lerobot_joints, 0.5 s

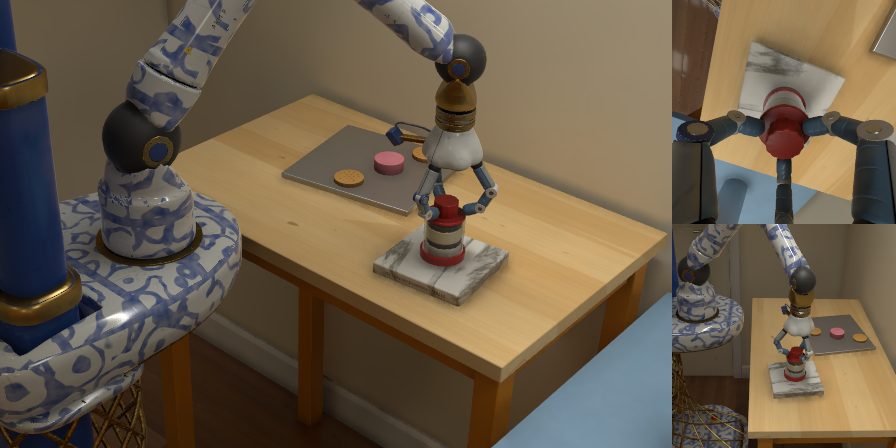R joints 14 31 -34 102 22 53 -54, 410 -295 107, 0 1 -100, 100 -7 0, 46, tips 0 -31 132, 27 15 133, -27 16 133. Torso joints 545. Base. Camera -833 -1160 983, 64 57 -52, 67 -74 2
{"j1.pos": 14.1, "j2.pos": 31.4, "j3.pos": -34.3, "j4.pos": 102.3, "j5.pos": 21.6, "j6.pos": 53.3, "j7.pos": -53.8, "grip.pos": 32, "thumb_x.pos": 0.0, "thumb_y.pos": -30.9, "thumb_z.pos": 132.3, "index_x.pos": 26.9, "index_y.pos": 15.1, "index_z.pos": 132.6, "middle_x.pos": -27.2, "middle_y.pos": 15.9, "middle_z.pos": 132.6, "t1.pos": 544.7, "forward.pos": 0.0, "left.pos": 0.0, "turn_left.pos": 0.0}

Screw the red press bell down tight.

{"j1.pos": 24.6, "j2.pos": 28.9, "j3.pos": -20.2, "j4.pos": 102.0, "j5.pos": 12.3, "j6.pos": 51.9, "j7.pos": -109.3, "grip.pos": 33, "thumb_x.pos": 0.0, "thumb_y.pos": -30.8, "thumb_z.pos": 132.3, "index_x.pos": 27.2, "index_y.pos": 15.2, "index_z.pos": 132.7, "middle_x.pos": -27.1, "middle_y.pos": 15.9, "middle_z.pos": 132.7, "t1.pos": 544.3, "forward.pos": 0.0, "left.pos": 0.0, "turn_left.pos": 0.0}
